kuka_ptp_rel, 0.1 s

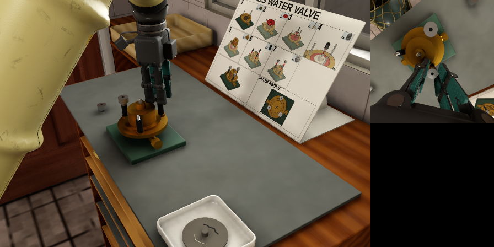R joints 143 14 40 95 -36 -66 113, 735 -20 1001, 1 0 -100, 93 38 0, 23. Torso joints 455. Camera 196 -589 1405, 63 57 -53, 65 -76 -5

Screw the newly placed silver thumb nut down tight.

PTP_REL {A1 -0.34, A2 0.39, A3 0.49, A4 -0.05, A5 -0.39, A6 -0.25, A7 -0.03}
GRIP(11.6)
